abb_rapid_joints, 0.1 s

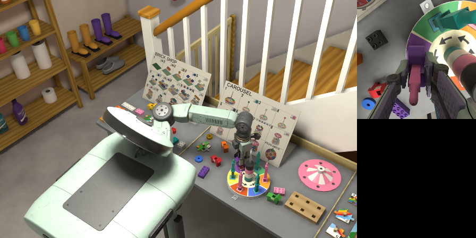R joints -40 107 81 114 73 91 -38, 644 -145 93, 4 1 -100, -60 -80 -3, 23. Torso joints 572. Base. Camera -459 -636 1448, 59 45 -67, 56 -82 -6
MoveAbsJ [-39.8,107.0,81.1,113.6,73.0,90.9,-38.3], vmax, fine, tool0;
g_MoveTo 23.3;
Set_torso [571.6];
Set_base [0.0,0.0,0.0];

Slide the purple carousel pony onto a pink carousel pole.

MoveAbsJ [-39.9,106.0,82.8,114.6,74.6,89.5,-38.8], vmax, fine, tool0;
g_MoveTo 13.8;
